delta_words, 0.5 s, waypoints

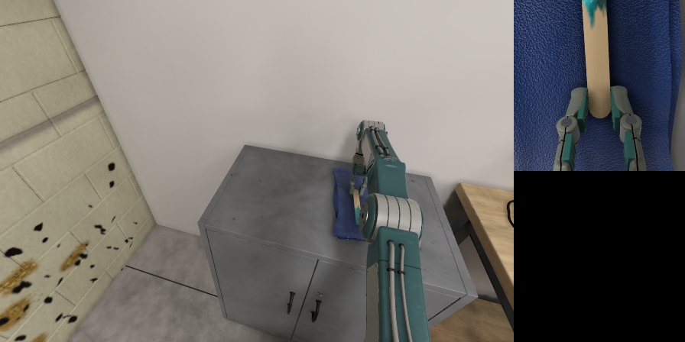R 338 565 550, -10 91 -40, -97 0 24, 17. Base. Camera 612, 0 65 76, 100 0 0

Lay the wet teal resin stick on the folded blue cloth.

R left 1 up 1 near 1 tipaway 0 open 14 B500500500
